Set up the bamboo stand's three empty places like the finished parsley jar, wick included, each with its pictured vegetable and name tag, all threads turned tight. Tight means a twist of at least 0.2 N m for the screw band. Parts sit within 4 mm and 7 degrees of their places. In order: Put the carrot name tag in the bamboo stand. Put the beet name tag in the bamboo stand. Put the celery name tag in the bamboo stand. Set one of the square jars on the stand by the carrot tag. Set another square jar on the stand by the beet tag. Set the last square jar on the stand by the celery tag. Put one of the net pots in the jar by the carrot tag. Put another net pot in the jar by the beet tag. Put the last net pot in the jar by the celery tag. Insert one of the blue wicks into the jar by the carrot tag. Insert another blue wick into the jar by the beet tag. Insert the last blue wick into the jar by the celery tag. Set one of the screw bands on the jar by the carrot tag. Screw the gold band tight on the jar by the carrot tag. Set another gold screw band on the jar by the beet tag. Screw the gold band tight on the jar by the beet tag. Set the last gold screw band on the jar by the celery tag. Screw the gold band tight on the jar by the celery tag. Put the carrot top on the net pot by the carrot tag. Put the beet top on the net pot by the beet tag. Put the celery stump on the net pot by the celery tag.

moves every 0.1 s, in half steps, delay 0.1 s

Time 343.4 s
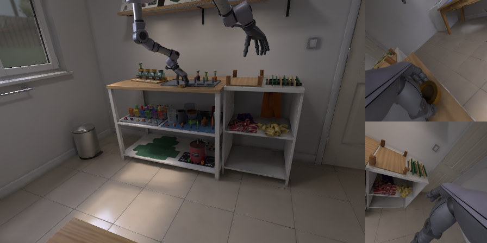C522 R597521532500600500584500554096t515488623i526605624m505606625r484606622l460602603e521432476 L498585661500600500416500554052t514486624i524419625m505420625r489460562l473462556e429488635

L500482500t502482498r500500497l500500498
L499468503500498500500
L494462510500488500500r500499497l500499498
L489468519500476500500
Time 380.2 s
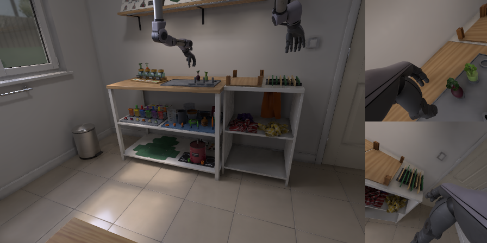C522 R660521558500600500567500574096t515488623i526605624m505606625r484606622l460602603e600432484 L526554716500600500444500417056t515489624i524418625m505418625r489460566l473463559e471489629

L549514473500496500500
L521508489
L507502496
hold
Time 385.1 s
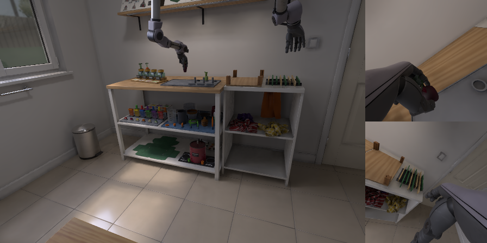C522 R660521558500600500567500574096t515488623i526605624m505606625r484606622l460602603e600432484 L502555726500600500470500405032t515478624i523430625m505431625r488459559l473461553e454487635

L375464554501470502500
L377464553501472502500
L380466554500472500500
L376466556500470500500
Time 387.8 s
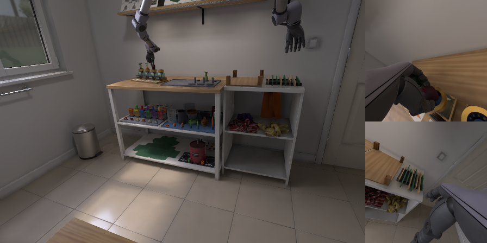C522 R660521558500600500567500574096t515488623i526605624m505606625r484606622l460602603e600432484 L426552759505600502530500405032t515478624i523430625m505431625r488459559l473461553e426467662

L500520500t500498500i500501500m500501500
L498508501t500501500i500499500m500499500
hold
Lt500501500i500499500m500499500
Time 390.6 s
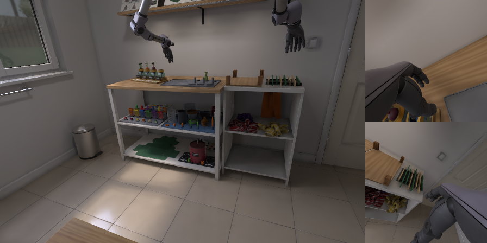C522 R660521558500600500567500574096t515488623i526605624m505606625r484606622l460602603e600432484 L475542738503600499478500402050t515486625i523421626m505421625r489460566l473462559e426473647

L625520446501540502500
L625520446501540502500
L627522445500542500500
L623522447500540500500
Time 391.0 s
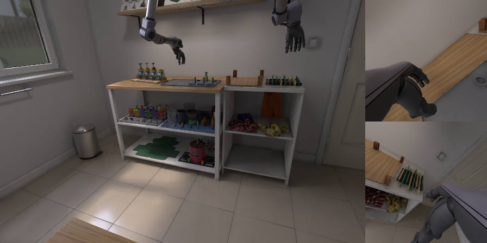C522 R660521558500600500567500574096t515488623i526605624m505606625r484606622l460602603e600432484 L501547726501600499451500413050t515486625i523421626m505421625r489460566l473462559e445484638

L627522445501540502500
L625520446501540502500
L623520447500540500500
L618520449500538500500
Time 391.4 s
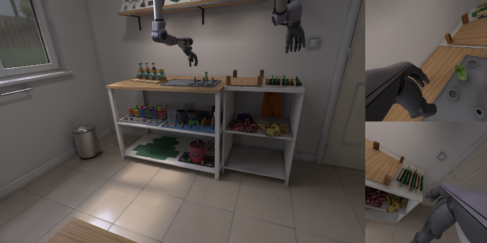C522 R660521558500600500567500574096t515488623i526605624m505606625r484606622l460602603e600432484 L528551715500600499428499431050t515486625i523421626m505421625r489460566l473462559e467489632

L607518455500534500500
L583514465502526499500
L556510474500518500500
L527504486500510500500
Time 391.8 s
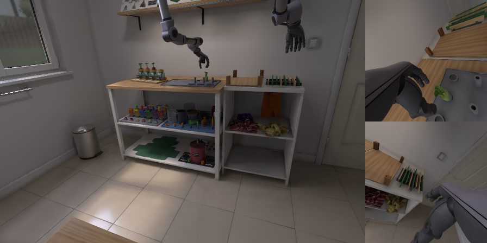C522 R660521558500600500567500574096t515488623i526605624m505606625r484606622l460602603e600432484 L550555705499600500414499450050t515486625i523421626m505421625r489460566l473462559e484488630

hold
L498500501
hold
hold
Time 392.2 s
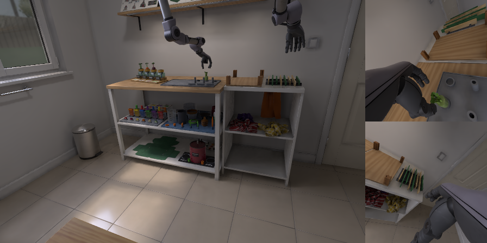C522 R660521558500600500567500574096t515488623i526605624m505606625r484606622l460602603e600432484 L553556704499600500411499454050t515486625i523421626m505421625r489460566l473462559e487487630

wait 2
L499518498
L498536496t500498500i500502500m500502500
L499548498t500495500i500505500m500505500
L500552500i500505500m500505500
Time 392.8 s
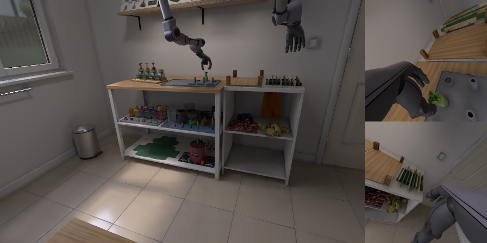C522 R660521558500600500567500574096t515488623i526605624m505606625r484606622l460602603e600432484 L553559703499600500411499454049t515485625i523421626m505421625r489460566l473462559e487487631

L500554500t500495500i499506500m500505500
L500554500t500495500i499506500m500505500
L500550500t500495500i499506500m500505500
L500540500t500495500i499507500m500505500
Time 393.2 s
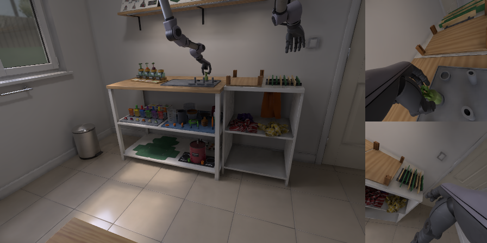C522 R660521558500600500567500574096t515488623i526605624m505606625r484606622l460602603e600432484 L553570703499600500411499454036t515479625i523429626m505428625r489460566l473462559e489486635

L500524500t500495500i499507500m500505500
Lt500495500i500501500m500505500
Lt500499500i500500499m500505500
Lt501495499i500506499m500501500
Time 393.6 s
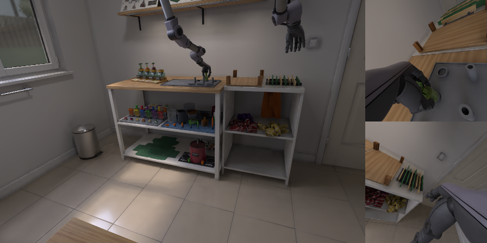C522 R660521558500600500567500574096t515488623i526605624m505606625r484606622l460602603e600432484 L553576703500600500411500454026t515475625i522433626m505434626r489460566l473462559e491485638

Lt501489497i499510498m500504498r500500498l500500498
Lt501487497i499510498m500505498r500500497
Lt501487497m500505498r500500497l500500497
L499502498500504500500m500505498r500500497
L499502498500524500500r500500497l500500498
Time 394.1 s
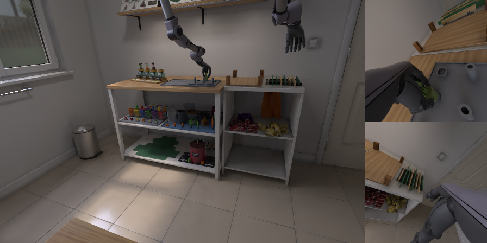C522 R660521558500600500567500574096t515488623i526605624m505606625r484606622l460602603e600432484 L553576703500600500411500454024t514474625i522434626m505435625r489460562l473462556e491485638

L499502498500544500500t502486496i499510497m500506497r500500497l500500498
L499500498500558500500t501485496i499511497r500499497l500500498
L499500498500560500500t499484496i499512497m500506498r500499497l500499498
L499498498500562500500l500499498
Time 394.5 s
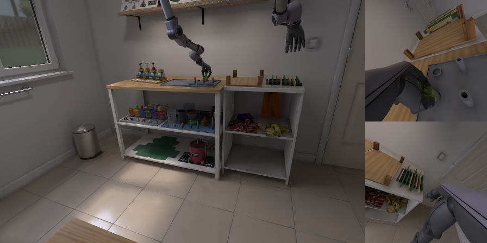C522 R660521558500600500567500574096t515488623i526605624m505606625r484606622l460602603e600432484 L553576703500600501401500484023t518473624i522434626m505435625r488459559l473462554e491484644

L500498500499560498500t497485496r500499498l500499498
L500496500497554499500
L500494500498542501500
L500492500500526500500t497485496r500499499l500499499
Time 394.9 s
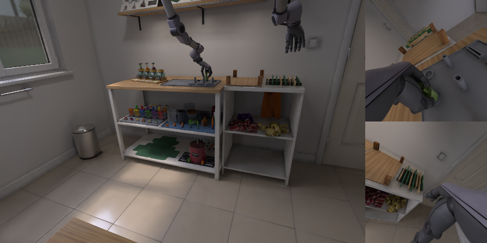C522 R660521558500600500567500574096t515488623i526605624m505606625r484606622l460602603e600432484 L553576703500600500403500523023t516473624i522435626m505434625r488458556l473461552e495479656

L501492502
L501490502
L501490502
hold
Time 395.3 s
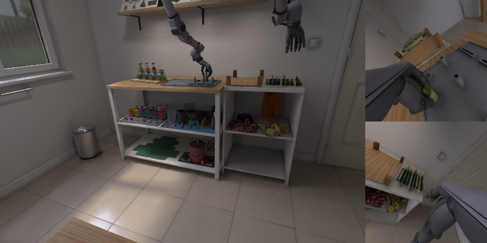C522 R660521558500600500567500574096t515488623i526605624m505606625r484606622l460602603e600432484 L553574703500600500405500530024t514474625i522436626m505434625r488457555l472460551e497478658

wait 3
Lt502483495i499509497m500507497
hold
hold
L500482500
L500464500
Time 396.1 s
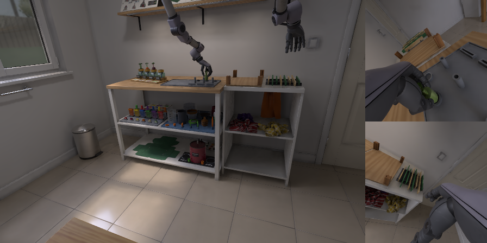C522 R660521558500600500567500574096t515488623i526605624m505606625r484606622l460602603e600432484 L553573703500600500405500530024t514474624i522436626m505434625r488457555l472460551e496479657

L494456501
L485460505500498500500
L468470512500494500500
L451478518500492500500
